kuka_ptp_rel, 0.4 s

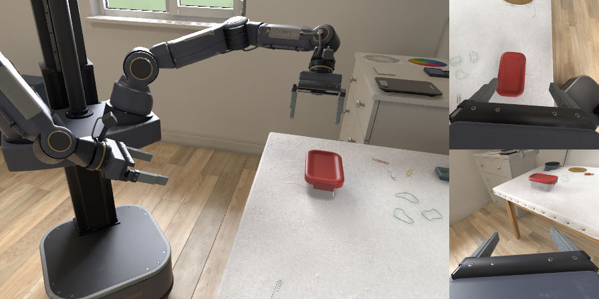R joints -8 51 4 104 73 39 38, 460 91 850, 4 88 -47, 100 -5 0, 110. L joints 72 54 76 55 141 -78 -67, 535 527 929, 42 -42 -81, -70 -71 0, 110. Torso joints 442. Camera 1131 -119 1273, -75 46 -47, 51 86 3

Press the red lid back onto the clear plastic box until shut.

END
